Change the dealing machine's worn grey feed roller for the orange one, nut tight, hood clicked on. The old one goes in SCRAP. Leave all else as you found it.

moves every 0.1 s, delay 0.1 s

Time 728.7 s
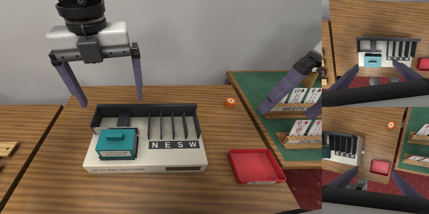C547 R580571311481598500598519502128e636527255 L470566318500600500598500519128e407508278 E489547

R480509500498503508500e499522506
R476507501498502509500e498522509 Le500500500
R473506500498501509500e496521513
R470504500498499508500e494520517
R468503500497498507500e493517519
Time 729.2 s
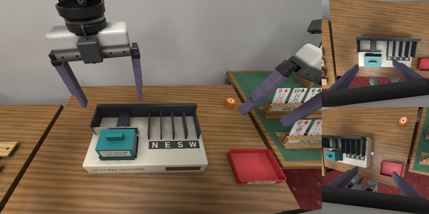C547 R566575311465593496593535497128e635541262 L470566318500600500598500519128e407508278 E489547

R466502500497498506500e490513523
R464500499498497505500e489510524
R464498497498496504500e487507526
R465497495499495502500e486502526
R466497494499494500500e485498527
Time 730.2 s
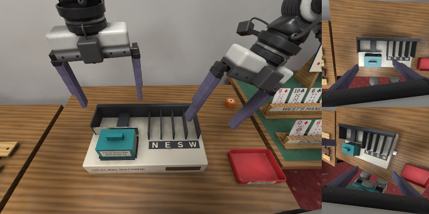C547 R530573306466593485592536513128e618539290 L470565318500600500598500519128e407508278 E489547

R485499493502496493500e484477517 Le500498500
R488500494503496492500e484476515
R491500495504497492500e484475512
R494500496504499492500e486476509
R498500497504500492500e487475506
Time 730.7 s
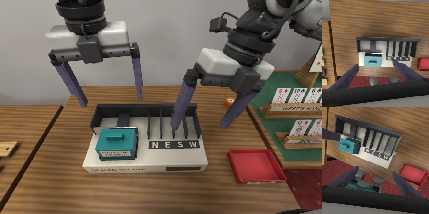C547 R525573303480597489596522519128e611529297 L470566318500600500598500519128e408507277 E489547

R500500499504500492500e488478505
R501501501504500493500e488479503
R502501501503500494500e490480501
R502500501503500494500e492483501
R502500501503501495500e492485500
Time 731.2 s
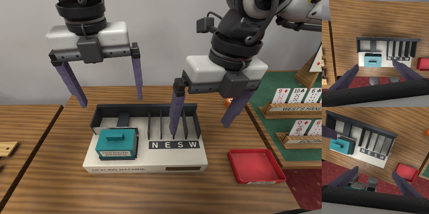C547 R525574303494600496598507520128e604517300 L470566318500600500598500519128e408508277 E489547

R503500502503501496500
R503499501502501497500e496491499
R502500501501500498500
hold
R500500500
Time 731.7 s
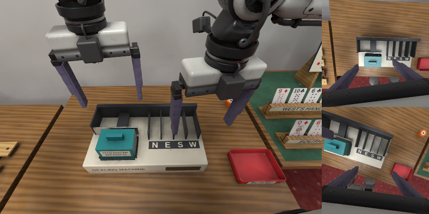C547 R526574304500600500598500519128e601511300 L470566318500600500598500519128e407507277 E489547

hold
hold
L499504498500491500460
L498508496500482500460
L497512494500474500460
L497514493500468500500
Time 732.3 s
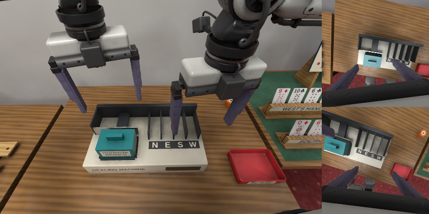C547 R526573304500600500598500520128e601511300 L469569317500600500590500543128e406508277 E489547

L497515493500466500500
L497516493500465500460
L497516492500465500460e494498495
L497516492500465499460e494497495
L496516493500466499460
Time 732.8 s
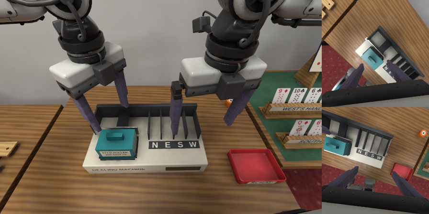C547 R526573304500600500598500519128e601511299 L467578313500600500545500589083e403508275 E489547

L496519493500468500460
L498521494500473500500
L499521496500479500500
L498523497500487500500
L499525498500493500500
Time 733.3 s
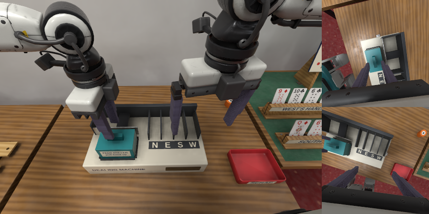C547 R526574304500600500598500519128e601511300 L466590310500600500501500600043e401511275 E489547

L500523499
L500519500500499500460
L500511500500500500460
L500503500500500500460
L500500500500500500469
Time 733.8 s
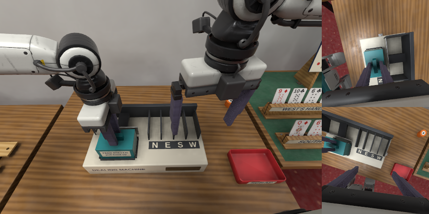C547 R526574304500600500598500519128e601511300 L466598309500600500498500600013e401514276 E489547

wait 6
L500495500
L500490500e500492497
L500482500
L499476500
L499471500
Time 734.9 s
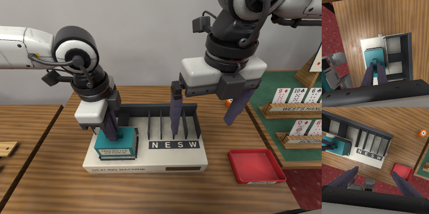C547 R526573304500600500598500520128e601511300 L466592310500600500498500600013e401511275 E489547

L497466500
L488471498
L477480497
L465490497
L456497497e471504474
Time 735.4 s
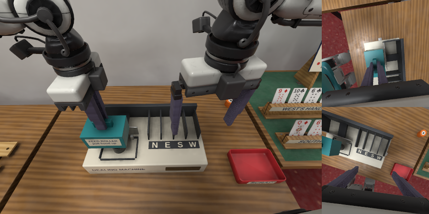C547 R526573304500600500598500520128e601511300 L460579309500600501498499600013e396507269 E489547

L450500496e470506471
L448500495e471508469
L447500496
L448500496
L449499496
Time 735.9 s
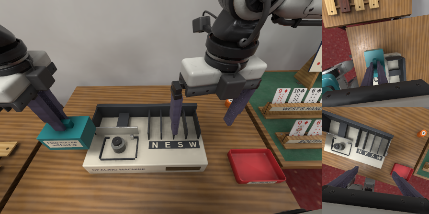C547 R526573304500600500598500520128e601511300 L433578307500600500498500600013e380511253 E489547

L452499496
L462500497
L474500498
L487500499
L496500499
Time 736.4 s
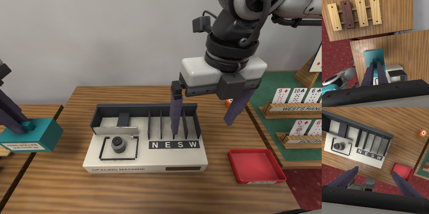C547 R526573304500600500598500519128e601511299 L410578305500600500498500600013e372517240 E489547

hold
hold
R494502501500514500460
R487504501500528500460e487491504
R481506502500540500460e481488506
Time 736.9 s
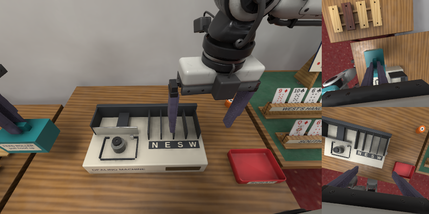C547 R523574304500600500600500499128e598509300 L410578305499600500498500600013e372517240 E489547

R477507502500548500500e478488507
R476507503500551500500e476488506
R476507503500552500460e476489505 Le500496499
R476507502500553501460e476489504
R476507502501553501460e476489503
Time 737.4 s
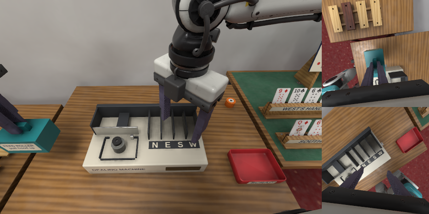C547 R512578305501600499564499423088e588504303 L410578305500600500498500600013e372516240 E489547

R476507503501552500463e475489502
R476507503500552500500e474489501
R476507502500553501500e474489500
R476507502501553501500e474489498
R476507502501553501500e473489497 L500500500
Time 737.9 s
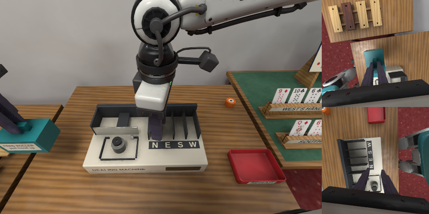C547 R497582306500600500460500408042e570496304 L410578305500600500498500600013e372516240 E489547

R476507503500553500500e472490496
R476507503500552500500e471491495
R476507502500552501500e471491493
R476507502500553501500
R476507503501553500500
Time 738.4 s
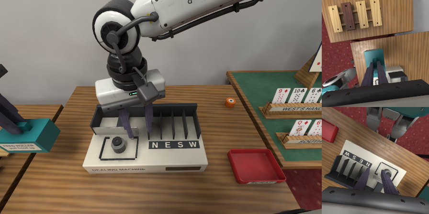C547 R485586308500600500403500475042e557492302 L410578305500600500498500600013e372516240 E489547

R476507503501553500500
R476507502500552500500
R477507502500549500500
R479507502500545500500
R482510502501540501500
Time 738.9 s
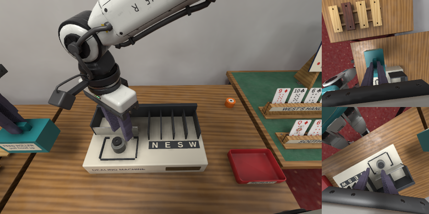C547 R472590309501600500424501566042e540490296 L410578305500600500498500600013e372516240 E489547

R484514502501534501500
R489520501500524500500
R495524501500513500500e491515507
R498524500500505501500e497516510
R500520500
